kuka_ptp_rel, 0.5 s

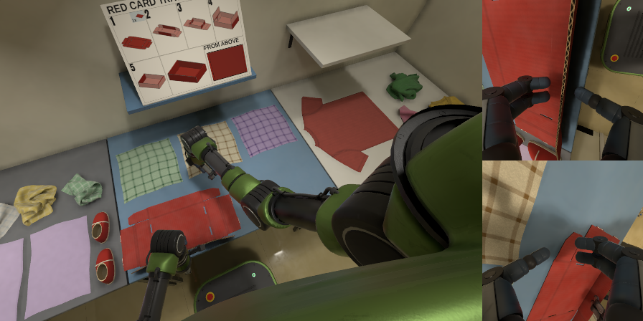R joints -17 23 63 3 -70 168, 553 -82 63, -36 -19 -91, -81 -43 41, 34, tips 0 -26 129, 12 25 131, -12 25 130. L joints -28 -21 106 7 -101 24, 310 108 27, 37 -3 -93, -92 7 -38, 33, tips 0 25 129, 12 -24 131, -12 -25 131. Torso joints 750. Base. Camera 94 -27 939, 46 -21 -86, -41 -91 0

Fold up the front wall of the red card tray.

L: GRIP(14.6)
L: SET_thumb({thumb_x 0.0, thumb_y -7.9, thumb_z 0.0})
L: SET_index({index_x 0.0, index_y 7.8, index_z 0.0})
L: SET_middle({middle_x 0.0, middle_y 7.7, middle_z 0.0})
